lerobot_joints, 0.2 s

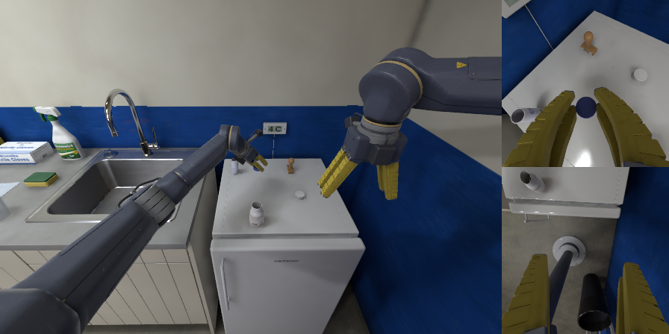R joints 115 36 -101 113 -102 104 -146, 507 -146 328, 0 0 -100, 14 -99 0, 110. L joints 64 17 -46 57 -145 74 -31, 876 126 126, 52 -38 -77, -58 -81 1, 32. Camera 107 17 652, 81 15 -57, 19 -98 0
{"right_j1.pos": 115.1, "right_j2.pos": 35.5, "right_j3.pos": -101.2, "right_j4.pos": 112.9, "right_j5.pos": -102.3, "right_j6.pos": 103.6, "right_j7.pos": -145.7, "right_grip.pos": 100, "left_j1.pos": 63.9, "left_j2.pos": 16.7, "left_j3.pos": -46.4, "left_j4.pos": 57.5, "left_j5.pos": -144.7, "left_j6.pos": 74.5, "left_j7.pos": -31.1, "left_grip.pos": 29}

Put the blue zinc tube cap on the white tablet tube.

{"right_j1.pos": 115.1, "right_j2.pos": 35.5, "right_j3.pos": -101.2, "right_j4.pos": 112.9, "right_j5.pos": -102.3, "right_j6.pos": 103.7, "right_j7.pos": -145.7, "right_grip.pos": 100, "left_j1.pos": 66.0, "left_j2.pos": 19.2, "left_j3.pos": -50.9, "left_j4.pos": 55.7, "left_j5.pos": -146.6, "left_j6.pos": 70.0, "left_j7.pos": -18.4, "left_grip.pos": 17}
